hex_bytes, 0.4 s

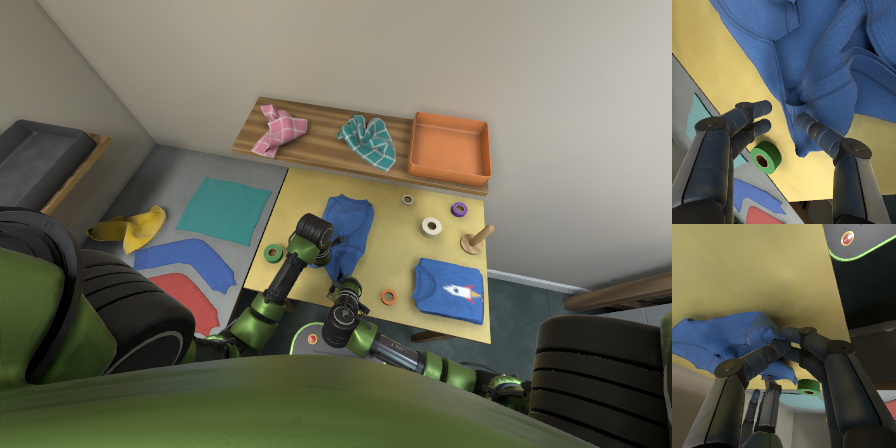R 8 827 200, -20 91 37, -61 19 -77, 0, tips 0 -1 141, 12 6 145, -12 4 143. L -74 813 328, -20 87 45, 36 50 -79, 26, tips 0 22 145, 12 -21 146, -12 -21 146. Base. Camera 876, 0 89 46, 100 0 0

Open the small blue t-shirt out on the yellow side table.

800800800800800800FFF8008008008008008008008008007FB802874800800800CB2800800800800800800800800800800800800
